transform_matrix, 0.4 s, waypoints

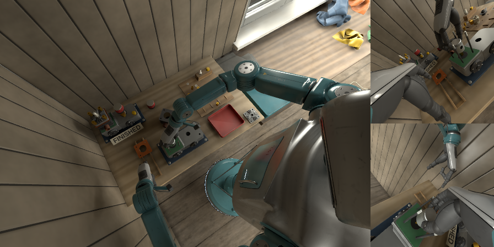R 489 82 165, 0 1 -100, 23 97 1, 32, tips 16 22 124, 22 69 126, 4 69 125. L 480 260 172, 0 0 -100, -87 50 0, 68, tips 15 10 124, 15 -103 124, 6 -44 74. Base. Camera 292 211 993, 21 -28 -94, -84 -55 -3
right matrix: -0.973 0.230 0.003 0.489 0.230 0.973 0.010 0.082 -0.001 0.011 -1.000 0.165; gripper: 0.032; thumb: 0.016 0.022 0.124; index: 0.022 0.069 0.126; middle: 0.004 0.069 0.125
left matrix: -0.497 -0.868 0.002 0.480 -0.868 0.497 0.003 0.260 -0.004 0.000 -1.000 0.172; gripper: 0.068; thumb: 0.015 0.010 0.124; index: 0.015 -0.103 0.124; middle: 0.006 -0.044 0.074
base: 0.000 0.000 0.000

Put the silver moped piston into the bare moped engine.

right matrix: -0.973 0.230 0.004 0.488 0.230 0.973 0.010 0.082 -0.001 0.010 -1.000 0.155; gripper: 0.018; thumb: 0.017 0.042 0.119; index: 0.020 0.055 0.121; middle: 0.004 0.063 0.123
left middle: 0.006 -0.043 0.075
